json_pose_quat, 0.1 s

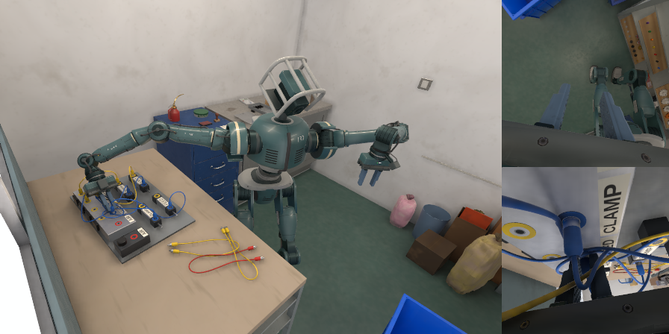R 180 -729 72, 57 39 -73, -60 80 -4, 12. L 362 265 255, -2 -3 -100, -17 -99 3, 40. Base. Camera 1095 -415 817, -82 23 -52, 21 97 8
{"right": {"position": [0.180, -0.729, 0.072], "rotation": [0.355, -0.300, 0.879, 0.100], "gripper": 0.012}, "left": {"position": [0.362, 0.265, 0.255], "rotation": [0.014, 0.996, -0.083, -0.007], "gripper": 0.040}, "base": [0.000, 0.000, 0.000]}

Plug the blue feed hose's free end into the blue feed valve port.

{"right": {"position": [0.181, -0.729, 0.049], "rotation": [0.338, -0.302, 0.885, 0.105], "gripper": 0.000}, "left": {"position": [0.363, 0.262, 0.257], "rotation": [0.012, 0.996, -0.083, -0.008]}}
